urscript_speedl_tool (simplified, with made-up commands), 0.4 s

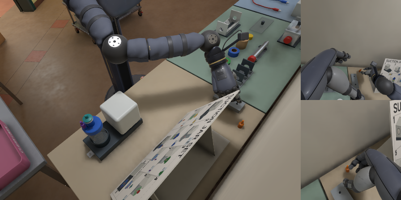R 268 566 433, 56 83 -7, -15 1 -99, 16, tips 15 25 125, 15 68 126, 6 44 74, -10 41 66, -21 39 59. L 299 307 692, -47 59 -65, -82 -4 56, 96, tips 15 12 123, 21 -106 124, 4 -106 125, -13 -107 122, -28 -104 102. Camera 683, -7 79 61, 100 9 0

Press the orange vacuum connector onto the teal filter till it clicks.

right: speedl(in_tool([-0.013, 0.108, 0.113, -0.01, 0.39, 0.01]), a=5)
right: rq_move(214)
right: set_thumb([0.000, 0.000, 0.000])
right: set_index([0.000, 0.000, 0.000])
right: set_middle([0.000, 0.000, 0.000])
right: set_ring([0.000, 0.000, 0.000])
right: set_little([0.000, 0.000, 0.000])
left: speedl(in_tool([0.000, 0.000, 0.000, 0.00, 0.00, 0.00]), a=5)
left: rq_move(0)
left: set_thumb([0.000, 0.000, 0.000])
left: set_index([0.000, 0.000, 0.000])
left: set_middle([0.000, 0.000, 0.000])
left: set_ring([0.000, 0.000, 0.000])
left: set_little([0.000, 0.000, 0.000])
